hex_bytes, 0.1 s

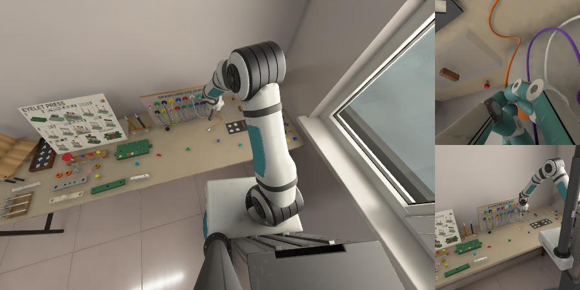R 0 702 673, 14 85 51, -37 -43 82, 31, tips 0 28 100, 7 -1 143, 10 19 146, -9 20 146, -7 -1 144. Base. Camera 837, 0 88 48, 100 0 0

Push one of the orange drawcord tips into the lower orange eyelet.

7F280B8097717ED809CE9800800800800800800800800800800800800800800800800800800
